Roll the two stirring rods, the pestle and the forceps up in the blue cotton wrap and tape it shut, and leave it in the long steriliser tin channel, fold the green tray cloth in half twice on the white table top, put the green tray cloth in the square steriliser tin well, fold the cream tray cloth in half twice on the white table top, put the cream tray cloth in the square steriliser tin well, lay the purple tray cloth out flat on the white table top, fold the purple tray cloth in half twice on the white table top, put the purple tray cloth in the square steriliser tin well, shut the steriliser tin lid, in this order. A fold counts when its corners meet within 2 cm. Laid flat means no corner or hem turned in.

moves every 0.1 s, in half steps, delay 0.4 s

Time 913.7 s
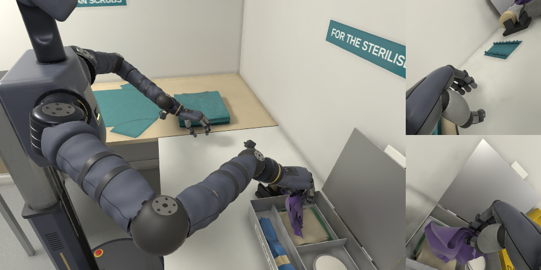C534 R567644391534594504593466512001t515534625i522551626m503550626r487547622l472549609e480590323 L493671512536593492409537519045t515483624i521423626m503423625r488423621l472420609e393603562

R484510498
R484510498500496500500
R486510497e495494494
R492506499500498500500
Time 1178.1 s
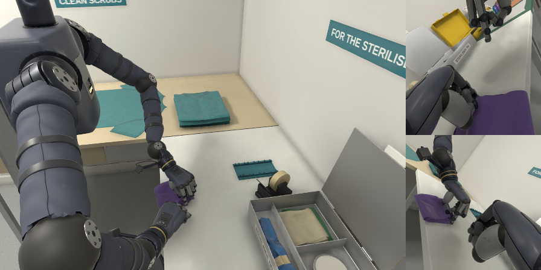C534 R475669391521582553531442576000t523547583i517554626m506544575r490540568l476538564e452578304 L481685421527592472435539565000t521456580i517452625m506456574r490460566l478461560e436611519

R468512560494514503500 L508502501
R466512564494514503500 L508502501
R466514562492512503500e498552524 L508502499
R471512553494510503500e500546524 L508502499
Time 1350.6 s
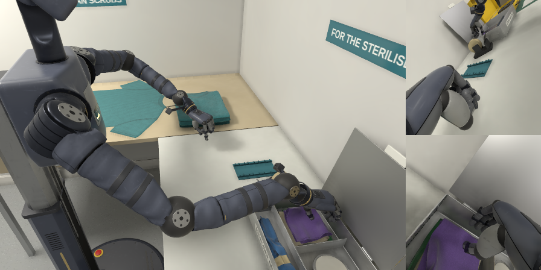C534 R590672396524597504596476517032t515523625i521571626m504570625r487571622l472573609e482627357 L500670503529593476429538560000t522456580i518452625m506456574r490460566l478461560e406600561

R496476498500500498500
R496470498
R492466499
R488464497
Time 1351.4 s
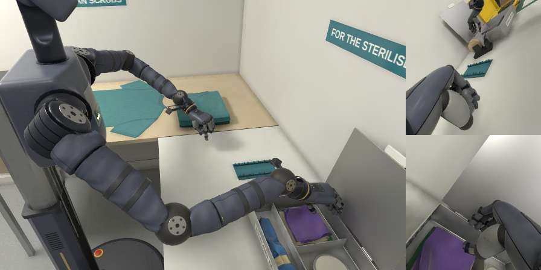C534 R589663396531595505593469517032t515523625i521571626m504570625r487571622l472573609e480627352 L500670503529593476429538560000t522456580i518452625m506456574r490460566l478461560e406600561

hold
hold
hold
hold
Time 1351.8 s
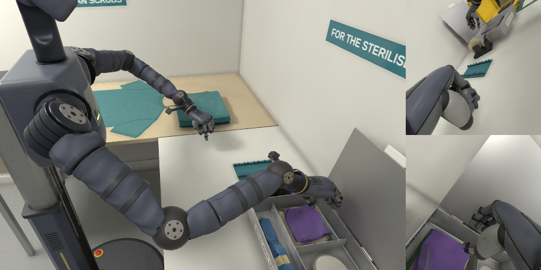C534 R586656396531595505593469517032t515523625i521571626m504570625r487571622l472573609e479626349 L500670503529593476429538560000t522456580i518452625m506456574r490460566l478461560e406600561

R500498500
hold
hold
R500500500
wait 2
R488508505
R479516510
R473522511
R471522511
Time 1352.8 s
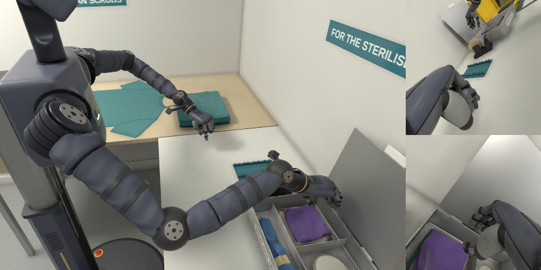C534 R586656395531595505594469517032t515523625i521571626m504570625r487571622l472573609e479626349 L500670503529593476429538560000t522456580i518452625m506456574r490460566l478461560e406600561

R469524513
R473522513
R477522512
R481520512
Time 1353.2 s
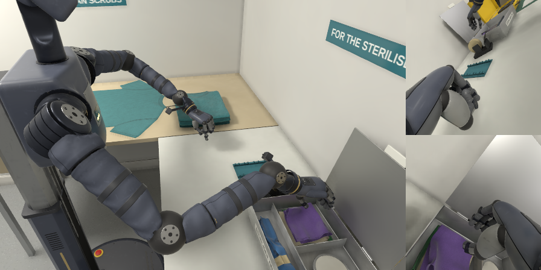C534 R582660398531595505594469517032t515523625i521571626m504570625r487571622l472573609e477629348 L500670503529593476429538560000t522456580i518452625m506456574r490460566l478461560e406600561

R485518512
R487516511
R491514511
R493512511
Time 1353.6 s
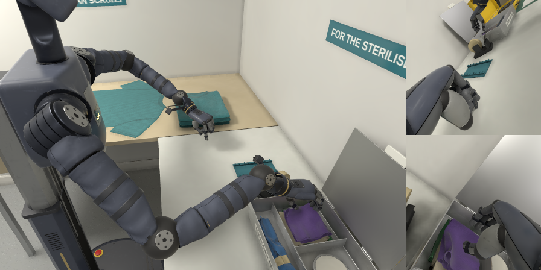C534 R576665400531595505594469517032t515523625i521571626m504570625r487571622l472573609e473633347 L500670503529593476429538560000t522456580i518452625m506456574r490460566l478461560e406600561

R493510511
R495508509
R495508509
R497508508
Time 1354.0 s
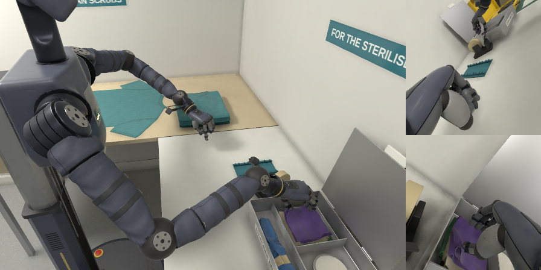C534 R574668403531595505593469517032t515523625i521571626m504570625r487571622l472573609e471635348 L500670503529593476429538560000t522456580i518452625m506456574r490460566l478461560e406600561

R497508508
R497508506
R497510506
R499508506
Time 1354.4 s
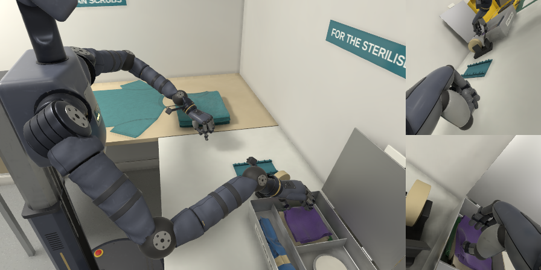C534 R573670405531595505594469517032t515523625i521571626m504570625r487571622l472573609e471636350 L500670503529593476429538560000t522456580i518452625m506456574r490460566l478461560e406600561

R498508504
R500508502
R500508502
R500508502
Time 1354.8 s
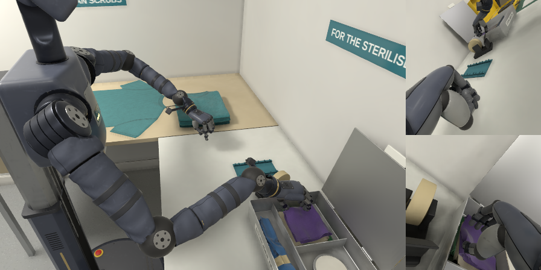C534 R572672407531595505594469517032t515523625i521571626m504570625r487571622l472573609e470637351 L500670503529593476429538560000t522456580i518452625m506456574r490460566l478461560e406600561

R498508502
R498508502
hold
hold
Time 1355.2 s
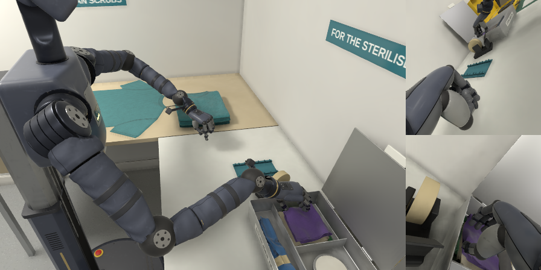C534 R572674407531595505594469517032t515523625i521571626m504570625r487571622l472573609e470638352 L500670503529593476429538560000t522456580i518452625m506456574r490460566l478461560e406600561

hold
R500500500
hold
hold
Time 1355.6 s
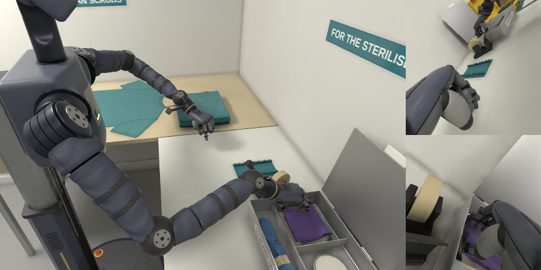C534 R572675408531595505594469517032t515523625i521571626m504570625r487571622l472573609e469638353 L500670503529593476429538560000t522456580i518452625m506456574r490460566l478461560e406600561

R500502500
R500504500
R500506500
R500506500
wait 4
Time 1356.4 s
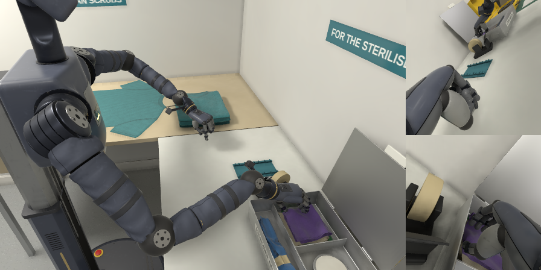C534 R572676408531595505594469517032t515523625i521571626m504570625r487571622l472573609e469638353 L500670503529593476429538560000t522456580i518452625m506456574r490460566l478461560e406600561

hold
R500494498
R500488498
R500486500
R500486500
R500484498
R502482496
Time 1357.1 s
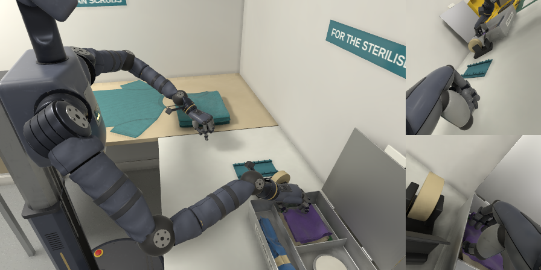C534 R572676408531595505594469517032t515523625i521571626m504570625r487571622l472573609e469638353 L500670503529593476429538560000t522456580i518452625m506456574r490460566l478461560e406600561

R503480494e507488489
R505480489
R508484483
R512488479
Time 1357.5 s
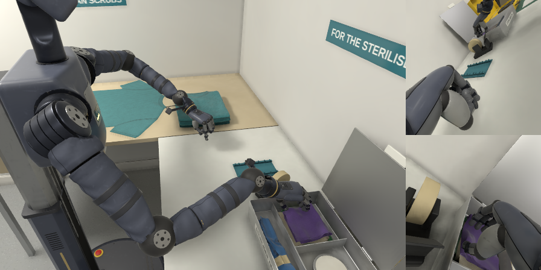C534 R572673407531595505594469517032t515523625i521571626m504570625r487571622l472573609e470638352 L500670503529593476429538560000t522456580i518452625m506456574r490460566l478461560e406600561

R517494470 L500500500
R521498466
R521500466
R521502466
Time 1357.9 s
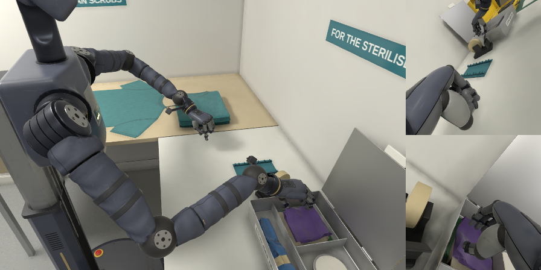C534 R573669405531595505593469517032t515523625i521571626m504570625r487571622l472573609e471635350 L500670503529593476429538560000t522456580i518452625m506456574r490460566l478461560e406600561

R521502466
R521500468
R519500470
R515500474
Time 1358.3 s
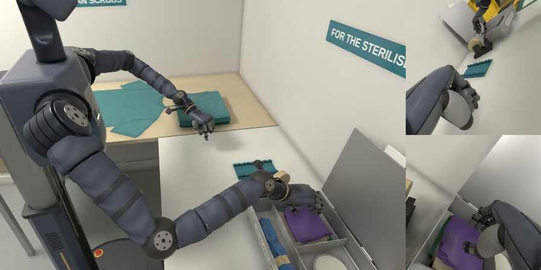C534 R577668398531595505594469517032t515523625i521571626m504570625r487571622l472573609e472633347 L500670503529593476429538560000t522456580i518452625m506456574r490460566l478461560e406600561

R509502485
hold
hold
hold
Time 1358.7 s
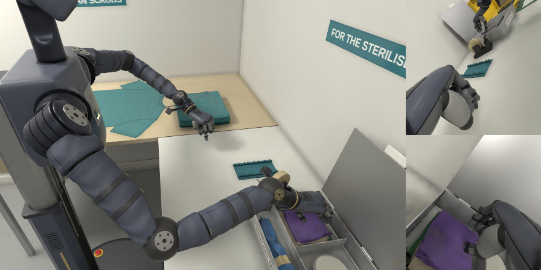C534 R582668391531595505594469517032t515523625i521571626m504570625r487571622l472573609e474630345 L500670503529593476429538560000t522456580i518452625m506456574r490460566l478461560e406600561

hold
hold
Rt504502500i500504500m500501500
Rt528514498i501523500m500514503r500505501l500501500
Rt548534485i503545492m500541502r499524502l497509500
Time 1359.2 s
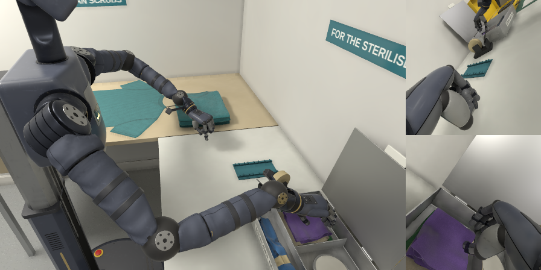C534 R583668389531595505594469517032t515523625i521571626m504570625r487571622l472573609e474630345 L500670503529593476429538560000t522456580i518452625m506456574r490460566l478461560e406600561

Rt547553469i505562475m500560493r497546496l493523496
Rt522561457i504545476m500561479r496557483l490537487
Rt496550462i503524483r497544479l492535482
Rt486531476i501509491r498525483l495526481
Rt492511491i499501500m500504497
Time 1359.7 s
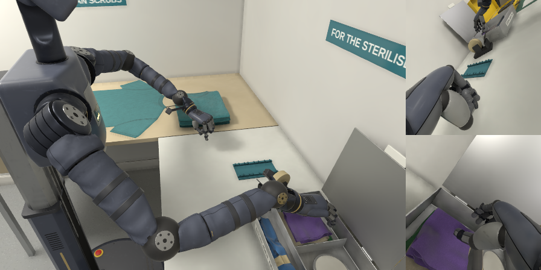C534 R583669389531595505594469517042t553543619i523604623m504597629r487586624l471578609e474630345 L500670503529593476429538560000t522456580i518452625m506456574r490460566l478461560e406600561

Rt497495504i493478517m500489505r500494505l499504496
Rt495479513i490445528m500436509r502454518l502479513
Rt484465513i493420521m501407479r506412499l510438512
Rt471457504i498430507m502422456r507414461l515422483
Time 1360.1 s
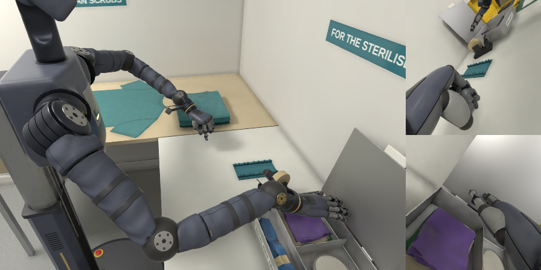C534 R582669389531595505593469517024t560602574i526640600m504641613r483639603l461618590e474630345 L500670503529593476429538560000t522456580i518452625m506456574r490460566l478461560e406600561

Rt471462495i500460498m502465458r505448450l513443459
Rt479475495i500487498m501493481
Rt489487498m501498493
R500500500t496497497i500497499m500499494r500500494l501500495
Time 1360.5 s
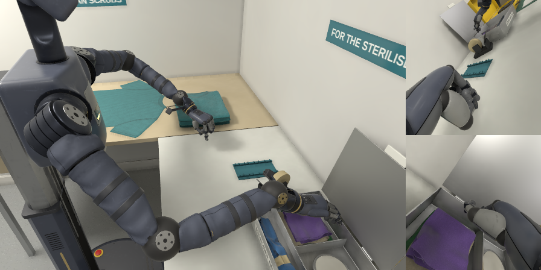C534 R583669389531595505594469517000t548578588i517575629m505561611r487571615l468578604e474630345 L500670503529593476429538560000t522456580i518452625m506456574r490460566l478461560e406600561

R498500498502500498500t497498497i501496499
R492502497501500494500
R488506497501500492500
R486506497503500490500
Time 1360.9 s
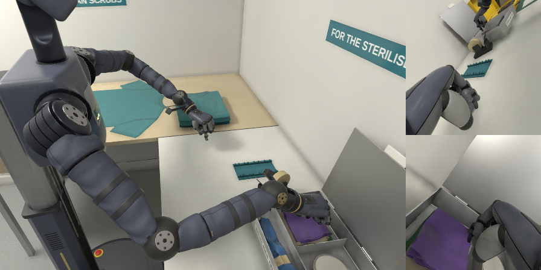C534 R583669389531595505594469517000t523546583i517551626m506543578r490540570l477539561e474630345 L500670503529593476429538560000t522456580i518452625m506456574r490460566l478461560e406600561

R485506495503500490500
R487508495501500490500
R487506495501500490500
R486506497503500490500
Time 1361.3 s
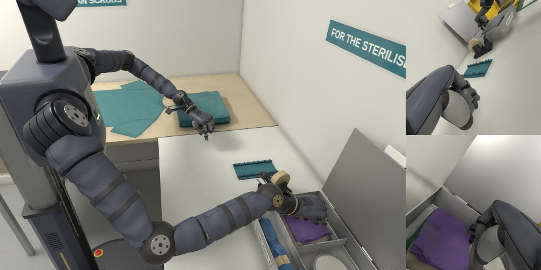C534 R581669389535593506592464516000t521544580i518548625m506543574r490540567l478539560e472631343 L500670503529593476429538560000t522456580i518452625m506456574r490460566l478461560e406600561

R486506497503500490500
R486508497501500492500
R486508497501500490500
R485508495501500490500
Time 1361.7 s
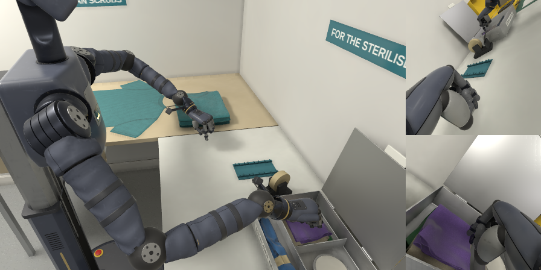C534 R578670388543590507589457516000t521544580i518548625m506543574r490540566l478539560e467635342 L500670503529593476429538560000t522456580i518452625m506456574r490460566l478461560e406600561

R487506495503500490500e478514498
R490506497503500490500
R490510497501500492500
R490510499501500494500
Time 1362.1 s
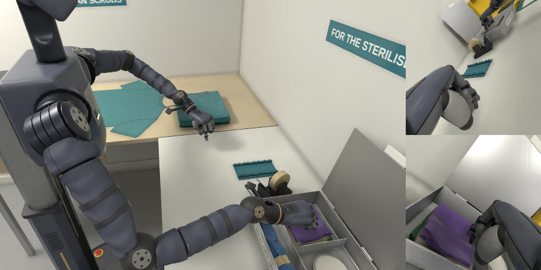C534 R576672387549587508585450515000t521544580i518548625m506543574r490540566l478539560e461639341 L500670503529593476429538560000t522456580i518452625m506456574r490460566l478461560e406600561

R492510499501500494500
R494510499501500494500
R496510498501500494500
R496510498501500494500
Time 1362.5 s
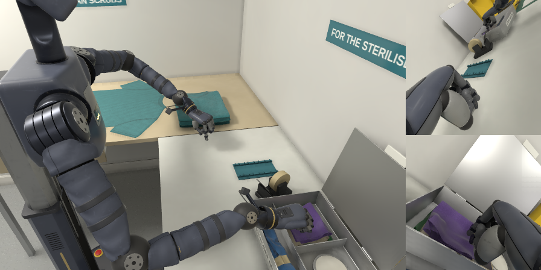C534 R573674386555583510582444515000t521544580i518548625m506543574r490540566l478539560e456642342 L500670503529593476429538560000t522456580i518452625m506456574r490460566l478461560e406600561

R496510498500502496500
R496510498500502496500
R496510500
R498510500
